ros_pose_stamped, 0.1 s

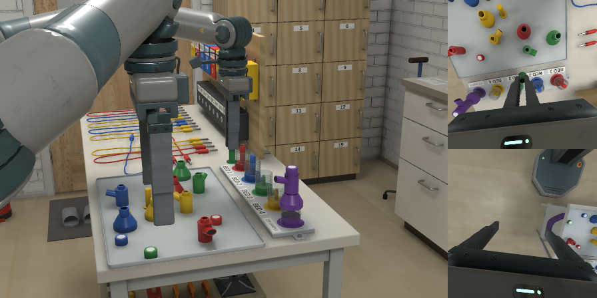R 445 -348 251, 0 0 -100, 0 100 0, 128. L 682 205 132, -1 0 -100, 0 100 0, 13. Base. Camera 379 -1045 540, 21 93 -31, 97 -23 -1
right_pose: {position: {x: 0.4455, y: -0.3482, z: 0.2508}, orientation: {x: 0.000, y: -1.000, z: 0.001, w: 0.001}}
right_gripper: {position: 0.1280}
left_pose: {position: {x: 0.6824, y: 0.2046, z: 0.1318}, orientation: {x: 0.001, y: -1.000, z: 0.001, w: 0.007}}
left_gripper: {position: 0.0128}
base: {forward: 0.0000, left: 0.0000, turn_left: 0.000}

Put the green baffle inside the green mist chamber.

right_pose: {position: {x: 0.4456, y: -0.3484, z: 0.2506}, orientation: {x: 0.000, y: -1.000, z: 0.000, w: 0.002}}
left_pose: {position: {x: 0.7331, y: 0.1782, z: 0.1337}, orientation: {x: 0.001, y: -1.000, z: 0.000, w: 0.001}}
left_gripper: {position: 0.0000}
base: {forward: 0.0001, left: -0.0001, turn_left: 0.000}
